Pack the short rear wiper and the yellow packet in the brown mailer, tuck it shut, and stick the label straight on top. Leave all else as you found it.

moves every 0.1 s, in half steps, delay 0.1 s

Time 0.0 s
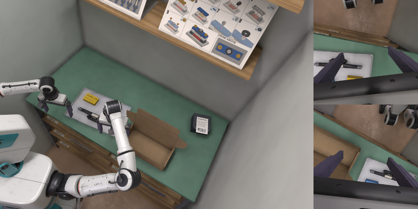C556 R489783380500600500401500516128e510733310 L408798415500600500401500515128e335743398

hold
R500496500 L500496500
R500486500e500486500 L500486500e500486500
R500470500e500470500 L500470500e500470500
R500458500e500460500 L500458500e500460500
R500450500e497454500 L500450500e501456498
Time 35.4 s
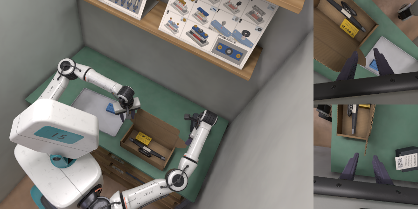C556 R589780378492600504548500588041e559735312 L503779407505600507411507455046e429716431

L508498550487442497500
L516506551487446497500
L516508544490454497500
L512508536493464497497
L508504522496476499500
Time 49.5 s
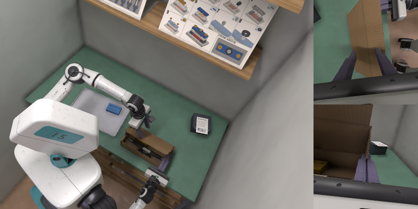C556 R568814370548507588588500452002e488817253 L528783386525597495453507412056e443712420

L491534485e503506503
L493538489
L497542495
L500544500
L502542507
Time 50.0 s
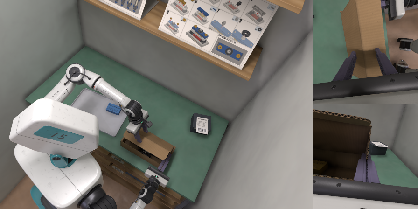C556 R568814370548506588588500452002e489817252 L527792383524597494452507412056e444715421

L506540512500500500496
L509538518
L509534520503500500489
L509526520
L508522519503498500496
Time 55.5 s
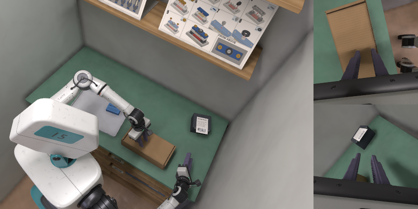C556 R599812370533537587536581453031e521813263 L531807382524597493440509421032e449724420

R550502591506504541500 L566482523533542481500
R546500586506504538500 L566480523533540481491
R540500575505504532500 L561482520531538484500
R534500563504504527500 L555484518528534484491
R526502551502504522500 L544486515524528486500
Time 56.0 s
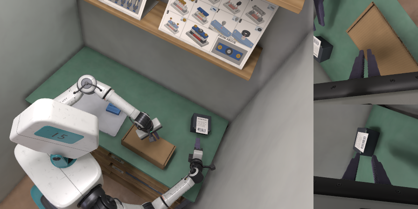C556 R613812395520542589502590457034e540803293 L550802388541591511418542460000e457721412

R520500539503504518500 L535488510519522489500
R514500527503502512500 L523492506511514493500
R510500516501502506500 L513496503507508495500
Re497498513 L506498502
hold
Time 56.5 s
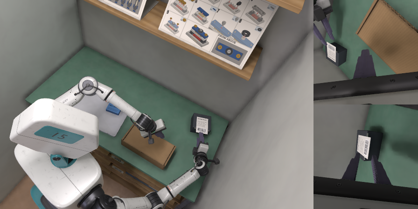C556 R616812402518542589492591458034e543798301 L556800390548587515417550475000e458721410

R500502500
hold
hold
R502504504504500501500
R504508508508500499496
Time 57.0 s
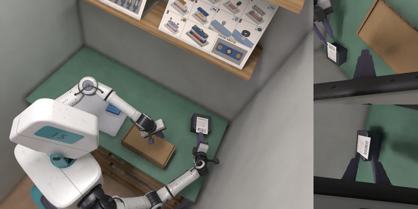C556 R616813402518541589492591459034e542798301 L556800390548587515417550475000e458721410

R509516515515500497500
R512522520521500496493 L500500500500502500500
R516522525521500496500
R517518527517502495500
R516512525512502497500
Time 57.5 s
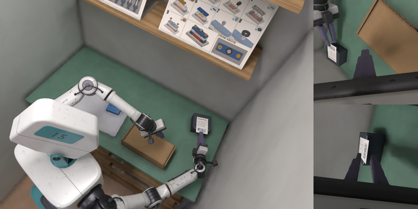C556 R620818408519525595495597475027e541797307 L556800390548587514417550476000e458721410

R511506522507500498497
R509502518
R510500513501502498500
R507500508
R503500505500500500500
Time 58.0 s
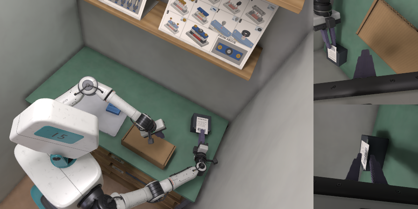C556 R622818412519521596496598479024e544791312 L556800390548587514417550476000e458721410

hold
hold
hold
hold
R500502500500500500476
hold
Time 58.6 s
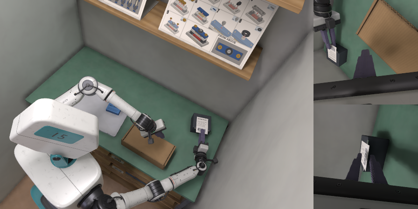C556 R622819412519521596496598479024e544790313 L556800390548587514417550476000e458721410

hold
hold
hold
hold
hold
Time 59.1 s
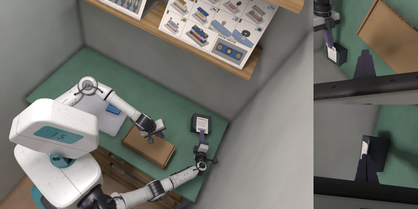C556 R622818413519520596497598480000e544790313 L556800390548587514417550476000e458721410

R500508500499500502500
hold
hold
hold
Re505502491
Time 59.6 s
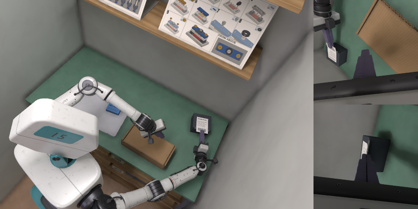C556 R622817413519520596497598481000e544790313 L556799390548587514417550476000e458721410

R500508500e509500482
Re511496480
Re512494482
Re512492482
Re514492483
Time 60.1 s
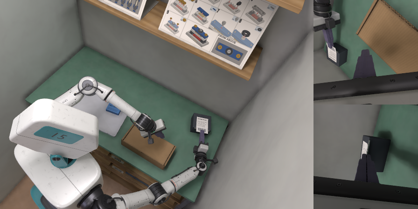C556 R622817413519520596497598481000e547789308 L556799390548586514417550476000e457721410

Re514490483
Re513488484
Re513488487
Re513486487
Re513486490
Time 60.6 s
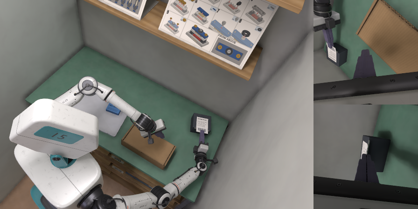C556 R622818412519520596497598481000e551786304 L556800390548587514417550476000e457721410

Re512484492
Re512484492
Re511484493
Re511482496
Re511482496
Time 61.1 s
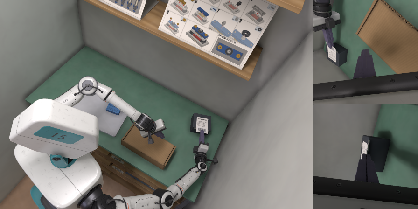C556 R622818412519520596497598481000e554783302 L556799390548586514417550476000e457721410

Re510482498
Re508482499
R500506500
R498502499
R497492497e511486483
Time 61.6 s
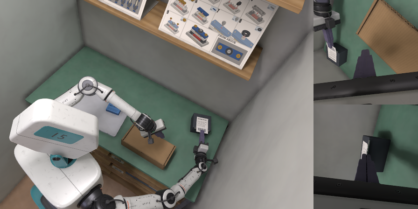C556 R622817412519520596497598480000e556780301 L556800390548587514417550476000e457721410

R497478495
R496460489
R488448477503500500500
R475444464
R458450451506504499500
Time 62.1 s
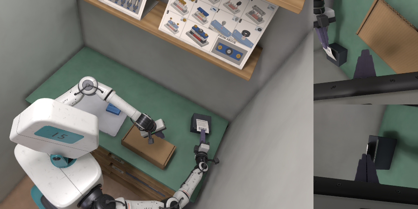C556 R620808409520520596496598481000e559775291 L556800390548587514417550476000e458721410

R438462443506508499500
R418478442506510499500
R407492443506512499500
R404500444504514498500
R405500442504514498500
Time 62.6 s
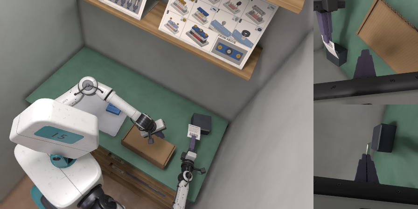C556 R600802393530516594495599485000e556776262 L556800390548587514417550476000e458721410

R407500443504516498500
R408500442504516498500
R407500441504516498500
R407500443504516498500e432536451
R409502447504516498500e430538459
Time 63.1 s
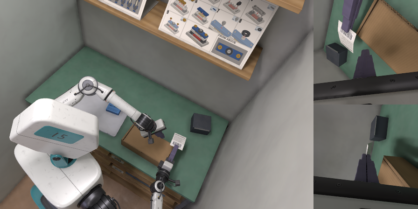C556 R571802375545513588494599488000e537788240 L556800390548587514417550476000e458721410

R414504457504514498500e427542470
R419506476504512498500e429548489
R424508498503508500500
R438510517
R452510525
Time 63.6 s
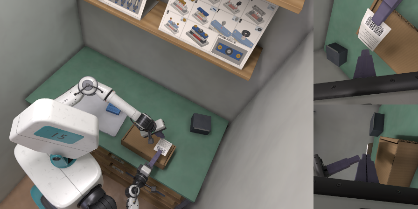C556 R550803370553511584494599491000e520800239 L556800390548587514417550476000e458721410

R462508526
R468506521
R480506512500500500500
R489504507
hold
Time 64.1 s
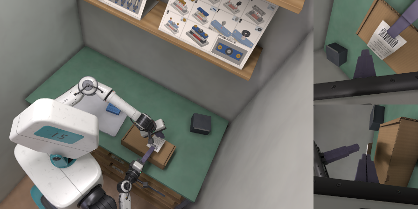C556 R543805375553511584494599491000e515807244 L556800390548587514417550476000e458721410

R499500502
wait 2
R500504500 L500504500
R498510499 L499510502
R500520497 L499520504
R499526494 L498528506
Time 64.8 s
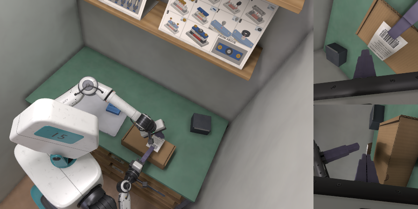C556 R542806375553511584494599491000e514807243 L556801390548587514417550476000e458722411

R498528493 L497532507
R498528493 L495536506
R497524495 L495536506500502500500
R498518496 L495534506
R497512497 L497530507
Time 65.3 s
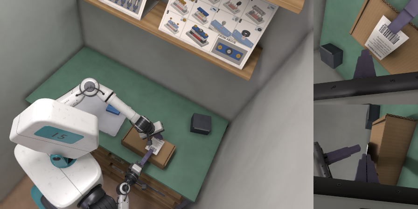C556 R542813373553511584494599491000e510807241 L555810392548587514417550476000e458726412

R498508499 L498528506
L499522502
L500516500
L500510500
L500508500
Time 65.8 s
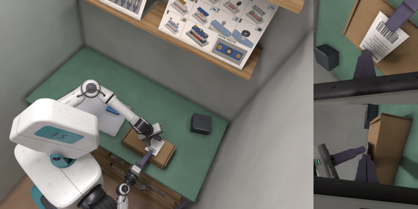C556 R542815373553511584494599491000e508808241 L554816393548587514417550476000e459729412

L500506500
L500504500
hold
hold
hold
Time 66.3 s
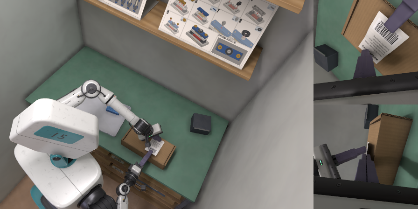C556 R542815373553511584494599491000e508808241 L554817393548587514417550476000e459730412

L500504500
R500498500500500500510
R500496500500500500509
R500496497500500500514
R498494493
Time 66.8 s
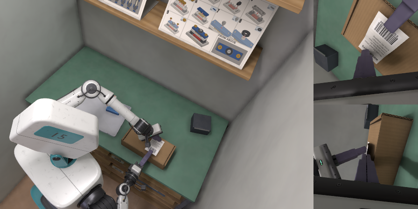C556 R542814373553511584494599491000e509808241 L554818393548586514417550476000e459730412

R494494482
R488496470
R503494454
R535486441e521442442
R561482434e539422439 L498496499
